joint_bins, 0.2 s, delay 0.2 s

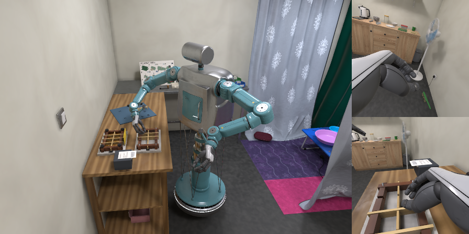R joints 28 65 -52 95 128 -37 -31, 395 -234 94, -27 63 -73, 89 45 7, 13, tips 15 33 124, 21 61 125, 4 61 125. L joints 83 81 -109 122 0 -62 172, 505 423 222, 78 -26 -57, -31 -95 0, 13, tips 15 -33 124, 21 -61 125, 4 -61 125. Torso joints 369. Base. Camera 1194 1092 1020, -57 -68 -47, -76 65 -1

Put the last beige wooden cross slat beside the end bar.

81 146 157 140 186 148 82 36 128 128 128 128 128 128 128 128 128 128 129 128 129 128 128 128 34 128 128 128 128 128 128 128 128 128 128 128 128 128
